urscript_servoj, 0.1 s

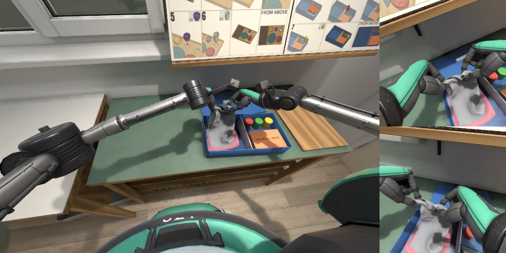R joints 25 77 -39 115 69 -29 49, 485 -240 148, 6 54 -84, 100 -7 3, 0, tips 17 41 123, 21 55 125, 7 45 63, -10 43 56, -22 42 51. L joints 63 10 -76 94 26 -69 84, 488 -164 157, 0 -39 -92, -100 7 -3, 0, tips 15 -37 126, 17 -50 125, 7 -45 63, -10 -43 56, -22 -42 51. Torso joints 282. Base. Head -8 49. Camera 113 -11 567, 58 -9 -81, -14 -99 1
servoj([0.4311, 1.3486, -0.6735, 2.0026, 1.1993, -0.5146, 0.8581]) # right
rq_move(255) # right
set_thumb([0.017, 0.041, 0.123]) # right
set_index([0.021, 0.055, 0.125]) # right
set_middle([0.007, 0.045, 0.063]) # right
set_ring([-0.010, 0.043, 0.056]) # right
set_little([-0.022, 0.042, 0.051]) # right
servoj([1.0998, 0.1801, -1.3234, 1.6355, 0.4517, -1.1983, 1.4727]) # left
rq_move(255) # left
set_thumb([0.015, -0.037, 0.126]) # left
set_index([0.017, -0.050, 0.125]) # left
set_middle([0.007, -0.045, 0.063]) # left
set_ring([-0.010, -0.043, 0.056]) # left
set_little([-0.022, -0.042, 0.051]) # left
set_torso([0.282])
set_base([0.000, 0.000, 0.0000])
set_head([-0.1405, 0.8558])

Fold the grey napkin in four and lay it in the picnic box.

servoj([0.4031, 1.2879, -0.6479, 1.9693, 1.1225, -0.5336, 0.8604]) # right
set_thumb([0.017, 0.056, 0.117]) # right
set_index([0.020, 0.038, 0.117]) # right
set_little([-0.021, 0.041, 0.051]) # right
servoj([1.0847, 0.1837, -1.3402, 1.6003, 0.4226, -1.1350, 1.4844]) # left
set_thumb([0.017, -0.061, 0.116]) # left
set_index([0.021, -0.029, 0.116]) # left
set_middle([0.007, -0.044, 0.063]) # left
set_little([-0.021, -0.041, 0.051]) # left
set_head([-0.1424, 0.8531])
